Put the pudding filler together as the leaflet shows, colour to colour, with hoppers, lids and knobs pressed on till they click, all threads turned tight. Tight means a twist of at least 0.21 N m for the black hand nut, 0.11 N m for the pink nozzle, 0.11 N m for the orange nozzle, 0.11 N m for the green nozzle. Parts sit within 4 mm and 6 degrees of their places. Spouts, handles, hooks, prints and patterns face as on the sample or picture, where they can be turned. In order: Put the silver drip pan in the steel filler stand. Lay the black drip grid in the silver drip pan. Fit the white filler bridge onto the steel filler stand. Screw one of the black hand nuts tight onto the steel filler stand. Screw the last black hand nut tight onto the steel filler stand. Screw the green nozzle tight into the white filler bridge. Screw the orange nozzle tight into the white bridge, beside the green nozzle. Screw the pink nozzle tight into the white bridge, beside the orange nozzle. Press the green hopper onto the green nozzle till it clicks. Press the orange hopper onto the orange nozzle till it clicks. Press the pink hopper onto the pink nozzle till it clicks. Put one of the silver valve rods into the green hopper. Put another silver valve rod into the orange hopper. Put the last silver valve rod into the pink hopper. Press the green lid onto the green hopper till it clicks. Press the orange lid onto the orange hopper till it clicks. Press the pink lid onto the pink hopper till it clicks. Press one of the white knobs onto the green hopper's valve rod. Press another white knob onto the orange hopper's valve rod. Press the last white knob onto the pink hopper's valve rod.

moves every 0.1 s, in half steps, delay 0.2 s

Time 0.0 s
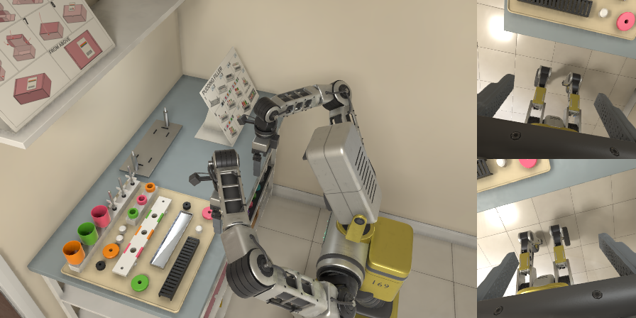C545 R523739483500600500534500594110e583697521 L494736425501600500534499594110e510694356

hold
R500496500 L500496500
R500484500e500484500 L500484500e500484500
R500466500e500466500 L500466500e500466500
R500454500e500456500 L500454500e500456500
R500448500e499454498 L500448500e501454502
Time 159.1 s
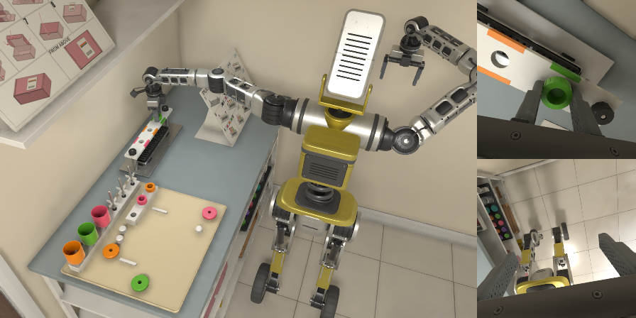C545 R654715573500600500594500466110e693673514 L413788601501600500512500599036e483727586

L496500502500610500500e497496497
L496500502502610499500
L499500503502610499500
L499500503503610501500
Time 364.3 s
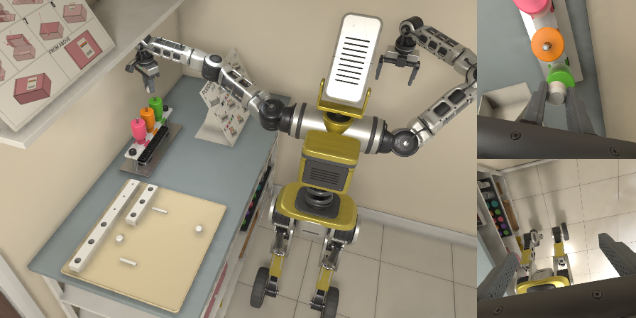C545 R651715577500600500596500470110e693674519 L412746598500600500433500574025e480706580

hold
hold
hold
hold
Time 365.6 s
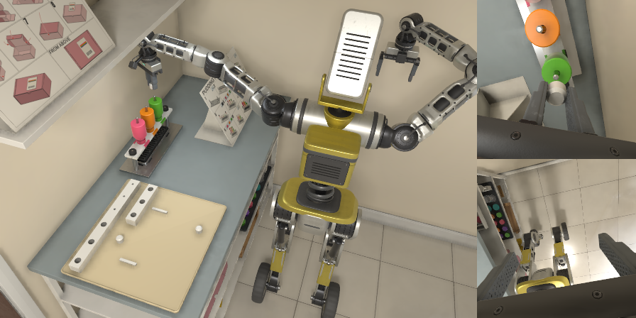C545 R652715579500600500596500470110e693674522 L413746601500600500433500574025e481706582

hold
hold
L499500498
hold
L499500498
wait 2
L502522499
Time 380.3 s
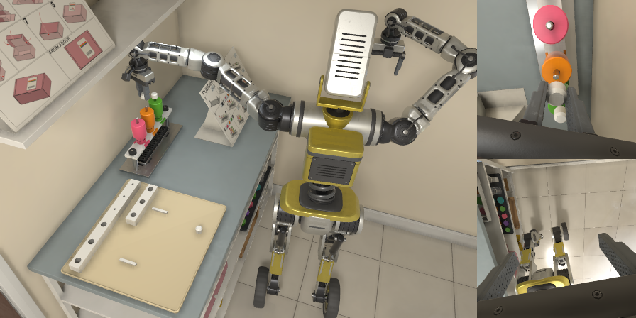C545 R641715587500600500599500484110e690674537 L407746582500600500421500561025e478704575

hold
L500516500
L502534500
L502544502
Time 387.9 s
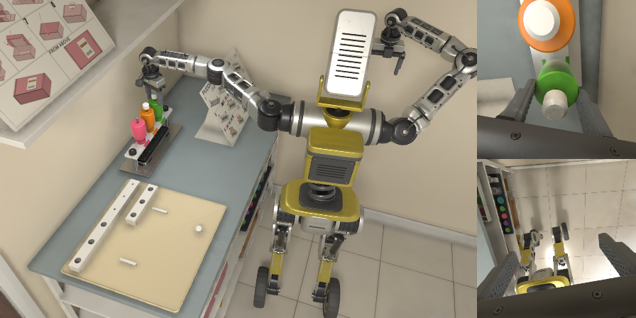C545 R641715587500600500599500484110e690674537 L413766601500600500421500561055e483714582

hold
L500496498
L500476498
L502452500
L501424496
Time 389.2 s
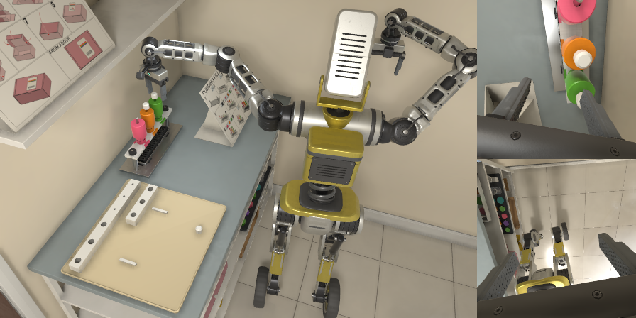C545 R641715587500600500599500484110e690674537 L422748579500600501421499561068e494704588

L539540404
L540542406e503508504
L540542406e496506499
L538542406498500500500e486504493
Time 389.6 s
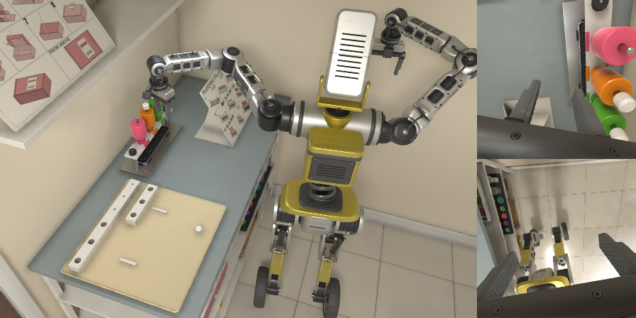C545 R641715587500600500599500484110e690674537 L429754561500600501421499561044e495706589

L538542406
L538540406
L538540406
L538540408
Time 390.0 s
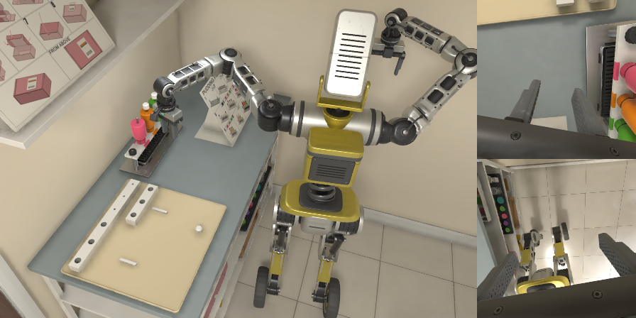C545 R641715587500600500599500484110e690674537 L439764538500600501421499561044e491707587

L538540408
L538540408
L538540406
L536540407
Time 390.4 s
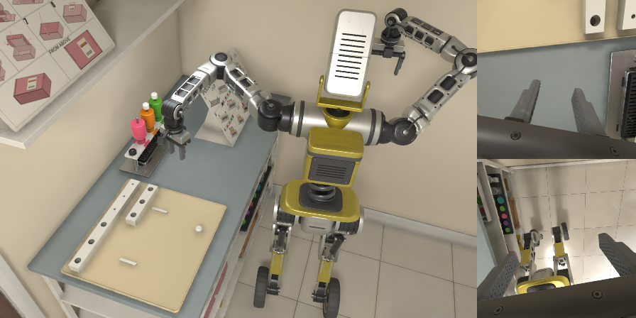C545 R641715587500600500599500484110e690674537 L446772520500600500421499561044e484708581

L536540409
L538538408
L538538408
L538540408
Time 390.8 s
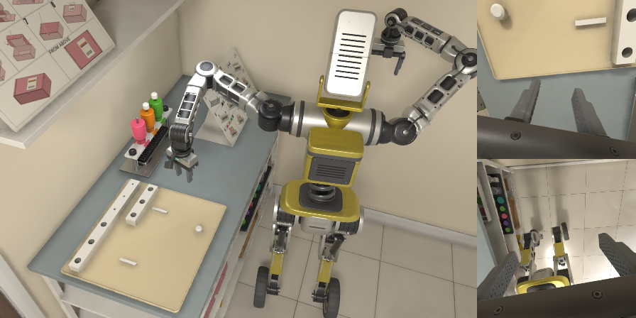C545 R641715587500600500599500484110e690674537 L456782497500600500421500561044e468712564

L538540408
L537542411
L534546415
L523546442
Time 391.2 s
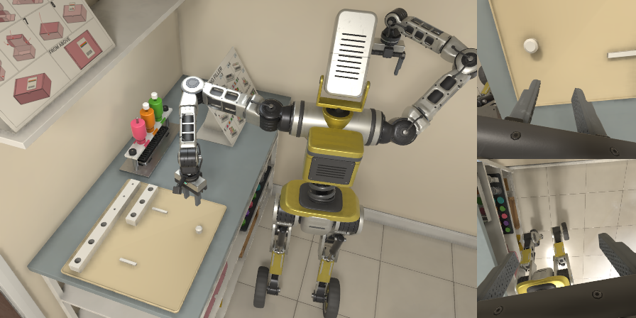C545 R641715587500600500599500484110e690674537 L464791477500600500421500561044e459719544

L511542473
L503526493
L500510498
hold
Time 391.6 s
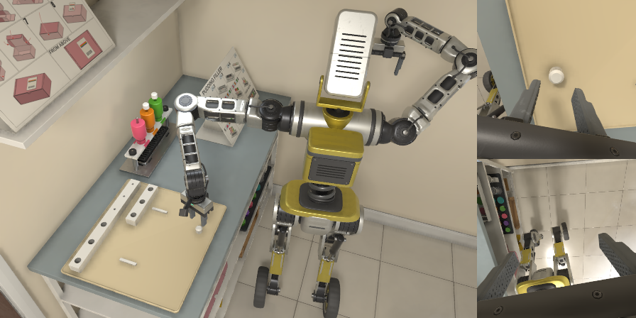C545 R641715587500600500599500484110e690674537 L468800467500600501421500561044e457723535

hold
L500516502
L500534500
L498548500
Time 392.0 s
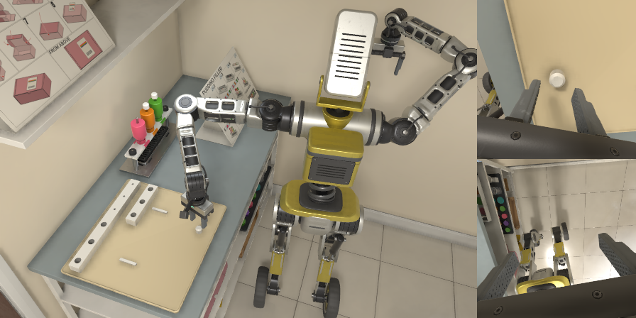C545 R641715587500600500599500484110e690674537 L468801466500600500421500561044e457723534

L498550500
L500540502
L502526500
L500512500
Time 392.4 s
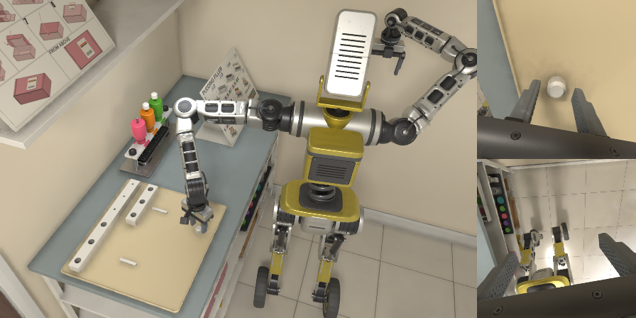C545 R641715587500600500599500484110e690674537 L468811467500600500421500561044e457726531

L498504500
hold
L500500500
L500500500500500500460
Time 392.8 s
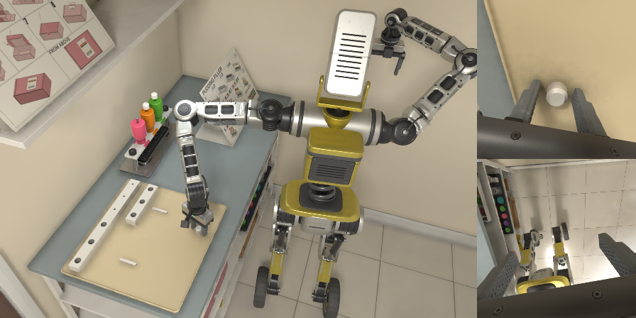C545 R641715587500600500599500484110e690674537 L468814467500600500421500561044e457726530

L500500500500500500460
L500500500500500500468
hold
hold
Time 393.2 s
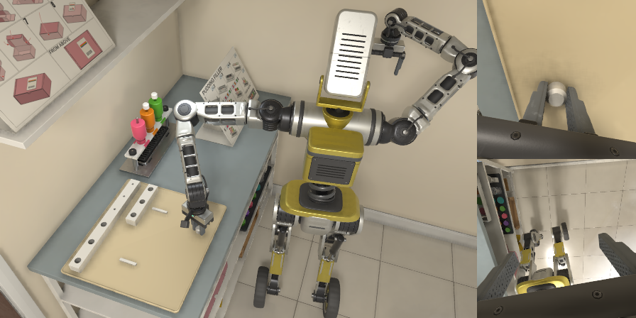C545 R641715587500600500599500484110e690674537 L468814467500600500421500561025e457726530

hold
L500496500
L498474502
L495452507
L479436529
L464430552
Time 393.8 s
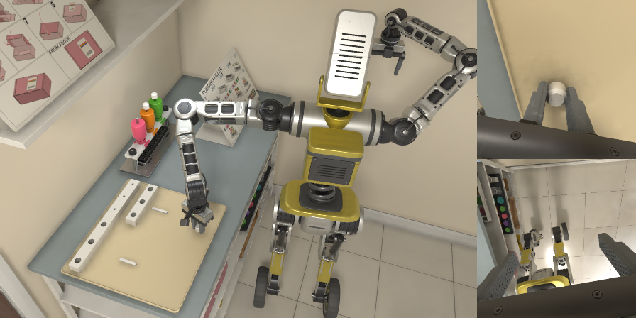C545 R641715587500600500599500484110e690674537 L468810467500600500421500561025e457725531

L453436569
L448444576
L445448579
L445448579
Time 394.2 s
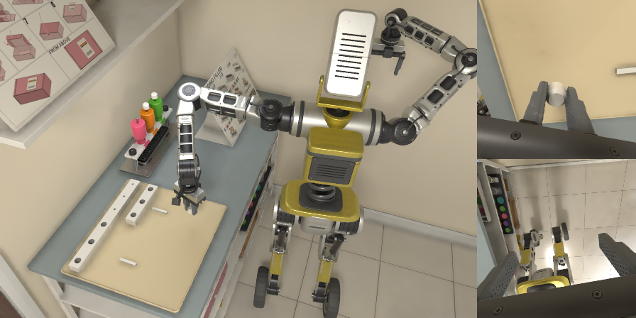C545 R641715587500600500599500484110e690674537 L460796479500600500421500561025e459718545

L444448577
L445448579
L445448579
L445448579
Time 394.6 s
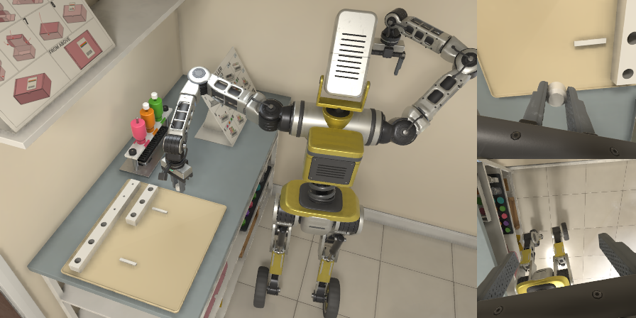C545 R641715587500600500599500484110e690674537 L446783499500600500421500561025e469711565

L444448577
L443450579
L443450579
L445448579
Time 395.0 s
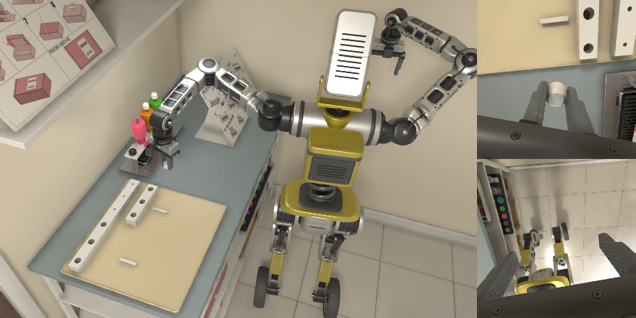C545 R641715587500600500599500484110e690674537 L435773514500600500421500561025e474709572

L444448577
L444448577
L444448577
L445448579
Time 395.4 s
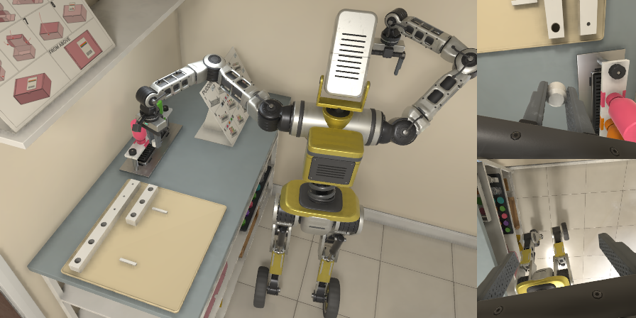C545 R641715587500600500599500484110e690674537 L421760533500600500421500561025e479707577

L445448579
L445450579
L442450577
L446458573
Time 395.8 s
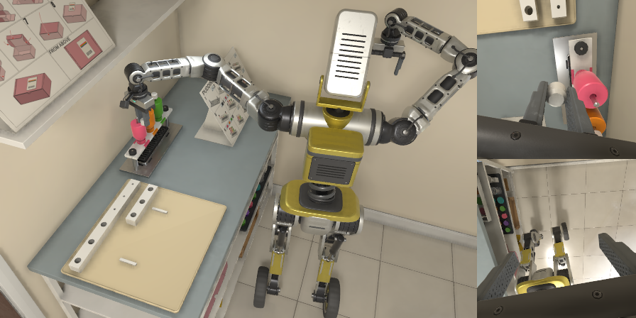C545 R641715587500600500599500484110e690674537 L411750548500600500421500561025e478705575

L463490550
L481518526
L492520510
hold
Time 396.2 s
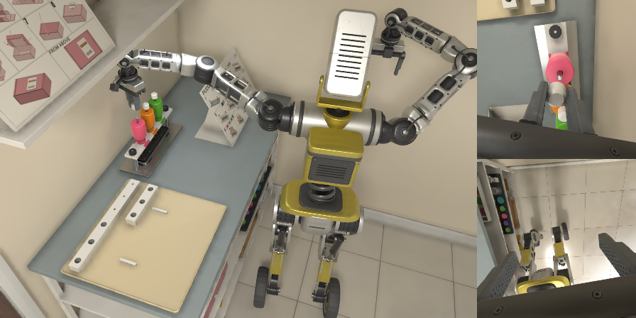C545 R641715587500600500599500484110e690674537 L401745562500600500421500561025e472704567

hold
hold
L500524502
L503546504
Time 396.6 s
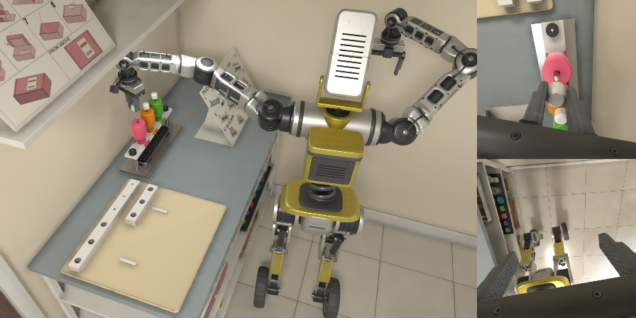C545 R641715587500600500599500484110e690674537 L401746562500600500421500561025e472705567

L502552502
L500544500
L498536500
L498528500
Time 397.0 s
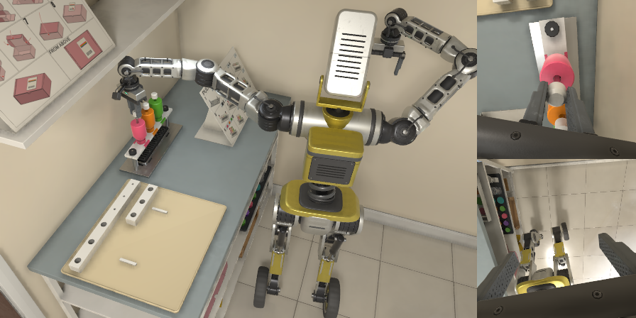C545 R641715587500600500599500484110e690674537 L401756563500600500421500561025e473709570

L498524500
L498526500
L498528500e498502500
hold
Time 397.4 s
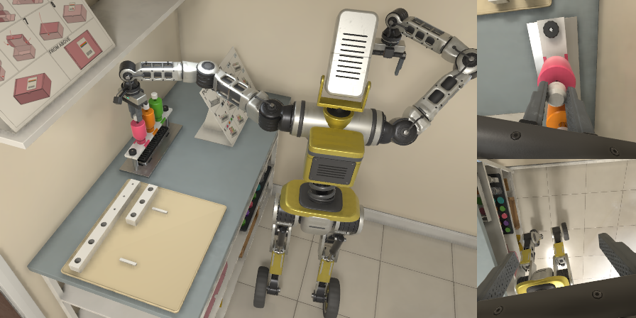C545 R642715587500600500599500484110e690674537 L401759562499600500421499561025e473711571

hold
hold
L496532501
L494534501
L494532501
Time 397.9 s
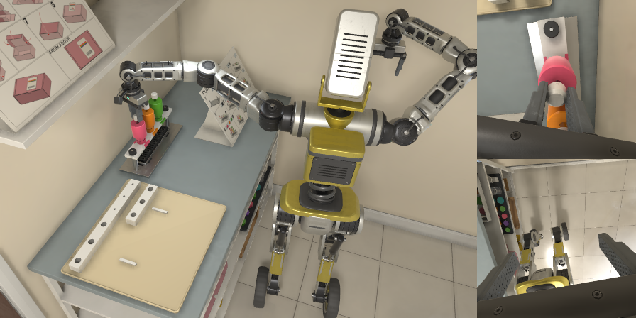C545 R642715587500600500599500484110e690674537 L401759562499600500421499561025e473710571

hold
L496528501
hold
L496526501
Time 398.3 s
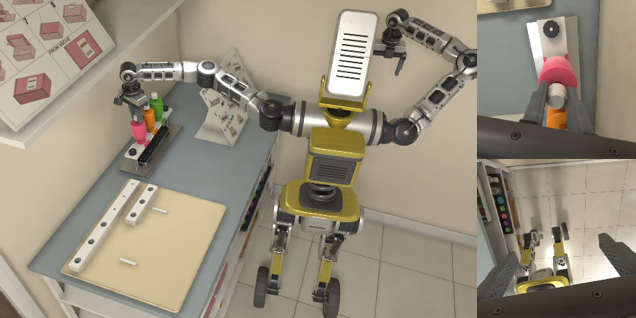C545 R642715587500600500599500484110e690674537 L401760563499600500421499561025e473711571

L496514501
L496504501
L496504501500498498500
L498504500500498500513
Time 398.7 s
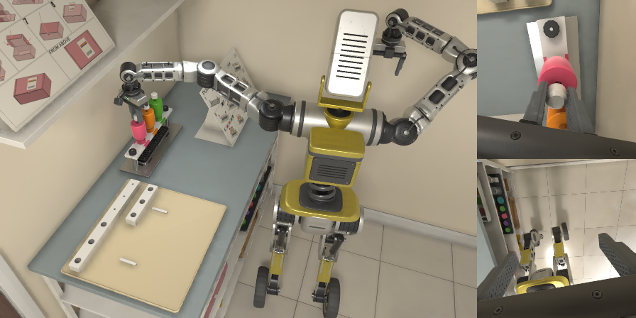C545 R641715587500600500599500484110e690674537 L401760563499600500421499561025e473711571

L498504500500500500500
L498502500
hold
L502496500
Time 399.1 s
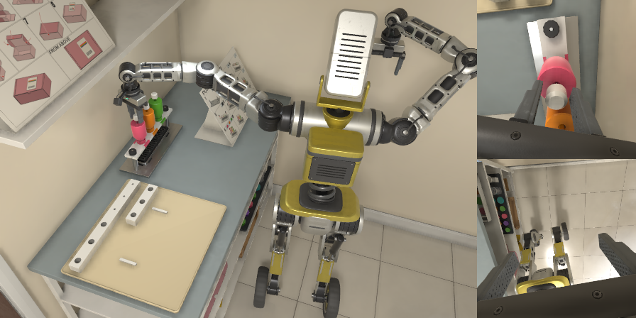C545 R641715587500600500599500484110e690674537 L401761563500600500421500561038e472711570

L502482500
L502466500
L504462497
L504468497
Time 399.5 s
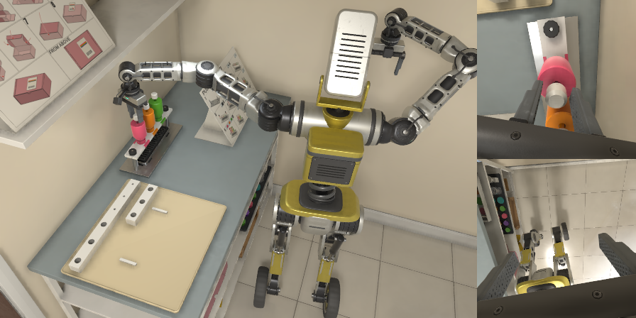C545 R641715587500600500599500484110e690674537 L401759563500600500421500561038e473710570

L502480500
L500494500
hold
L500502500500500500462
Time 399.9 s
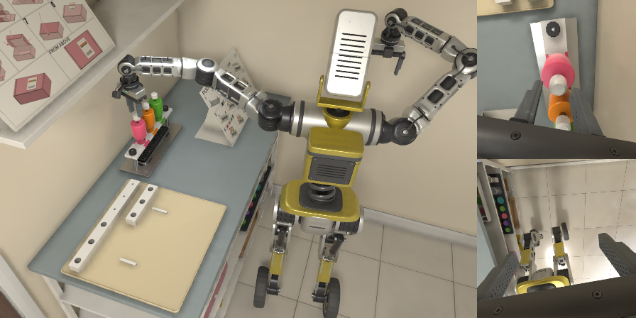C545 R641715587500600500599500484110e690674537 L402752562500600500421500561038e473707570

hold
hold
hold
L500502500
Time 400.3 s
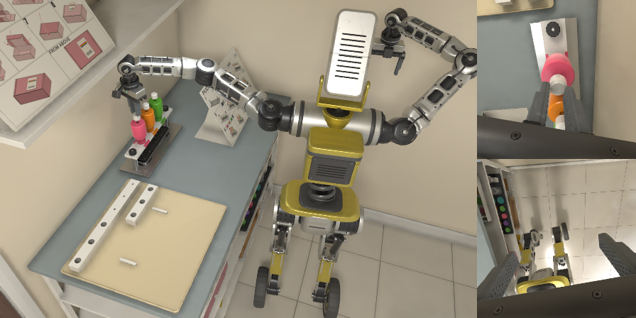C545 R641715587500600500599500484110e690674537 L402752562500600500421500561000e473707570

L500510500
L500518500
L500522500
L500522500
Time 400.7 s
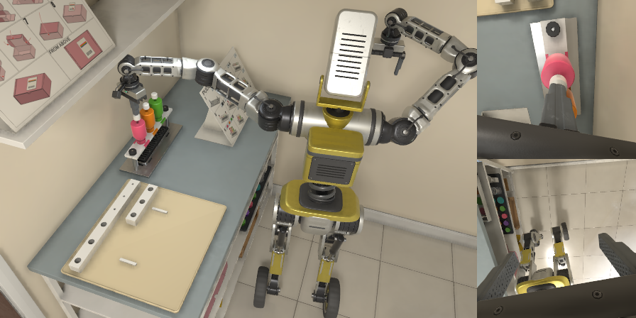C545 R641715587500600500599500484110e690674537 L402753562500600500421500561000e473708570

L498530500
L496536501
L496538501
hold
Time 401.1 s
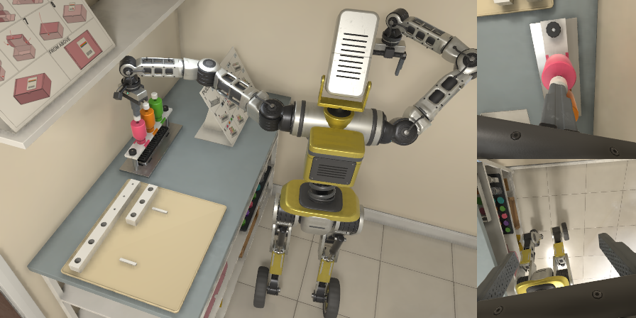C545 R642715587500600500599500484110e690674537 L402754562499600500421499561000e473709571

hold
L494514501
L495492503
L500462512e503476493
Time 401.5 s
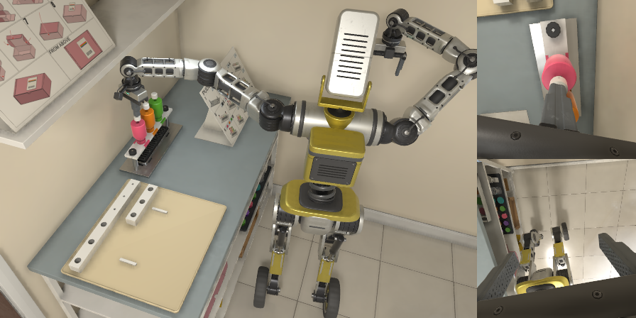C545 R642715587499600500599501484110e690674537 L402754562498600500421499561000e473709571

L510438527500500500540
L522454555500500500540
L525488581500500500540
L525506593500500500510
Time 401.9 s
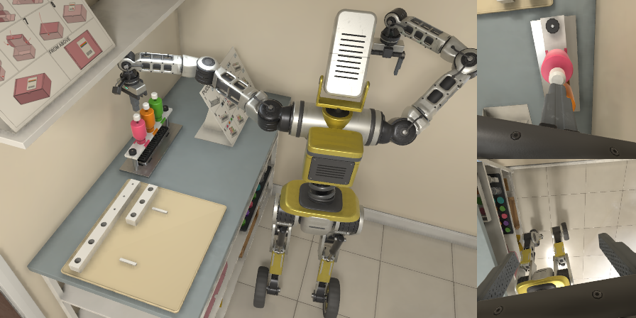C545 R641715587500600500599500484110e690674537 L402747565500600500421500561003e473705570

L529506592
L531504590
L528504586
L520504569
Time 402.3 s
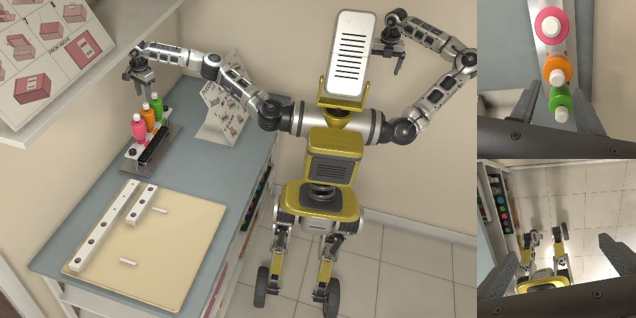C545 R641715587500600500599500484110e690674537 L408746584500600500421500561044e479706576

L514504548
L507502525
hold
hold
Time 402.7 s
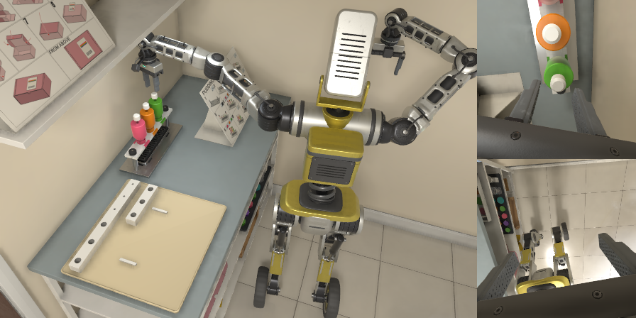C545 R641715587500600500599500484110e690674537 L413747599500600500421500561044e481707579

hold
hold
L500518500e503504505
L498536500e508514509
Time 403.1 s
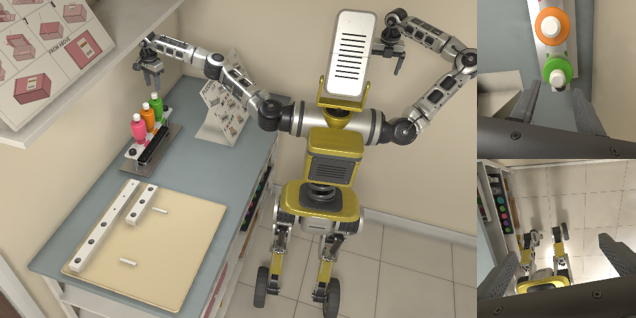C545 R641715587500600500599500484110e690674537 L413747600500600500421500561044e481707579

L498544500e506520511
L498544500e504520509
L500536500
L500526500
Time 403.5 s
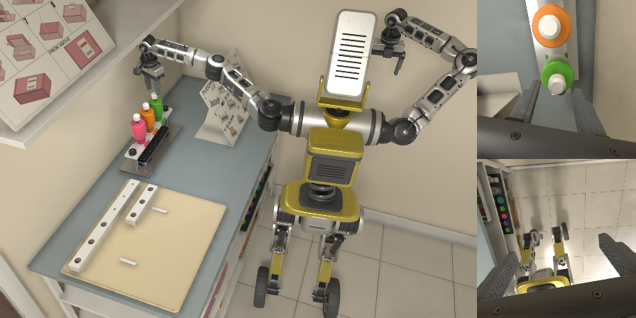C545 R641715587500600500599500484110e690674537 L413753600500600500421500561044e482709580

hold
L500504500
L500500500500500500460
L500500500500500500460
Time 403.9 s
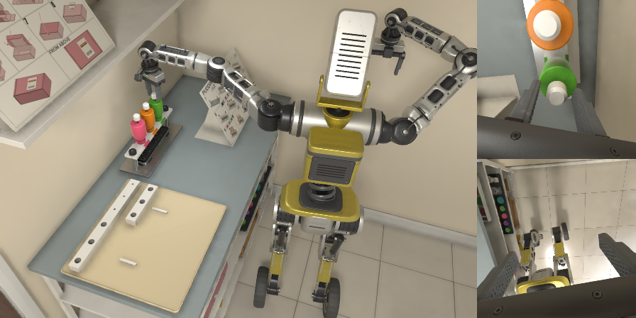C545 R641715587500600500599500484110e690674537 L413759600500600500421500561044e483712581

L500500500500500500461
hold
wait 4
L500494500
L500486500
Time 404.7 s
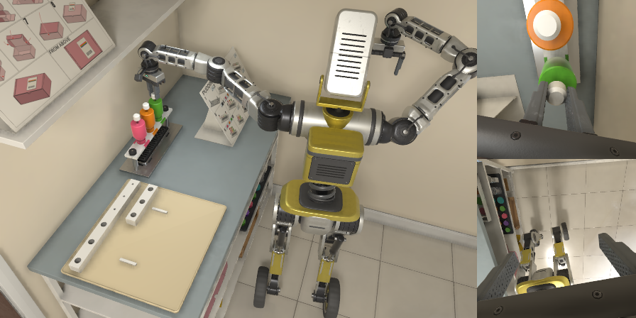C545 R641715587500600500599500484110e690674537 L413759600500600500421500561024e483712581

L500484500
L498484502
L498486502
L500488500
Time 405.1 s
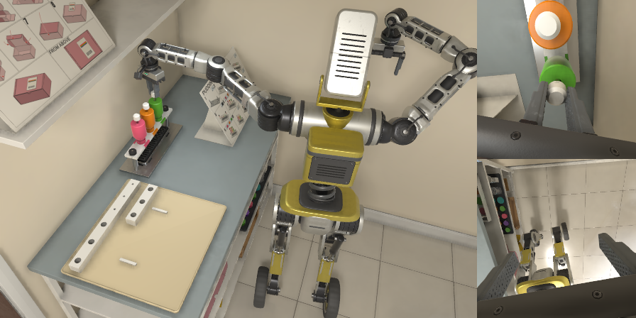C545 R641715587500600500599500484110e690674537 L413756600500600500421500561024e482711581

L500492500
hold
hold
hold
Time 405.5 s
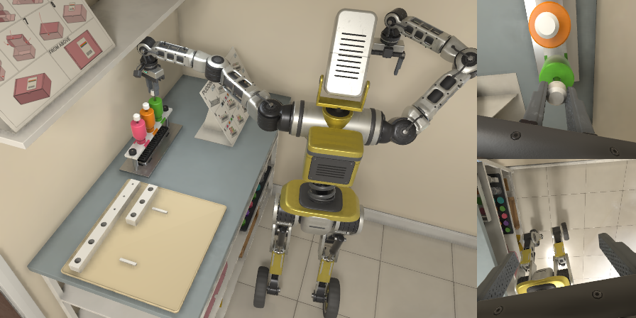C545 R641715587500600500599500484110e690674537 L413755600500600500421500561024e482710580

hold
L502504500
L502514500
L500522500
L498522500
hold
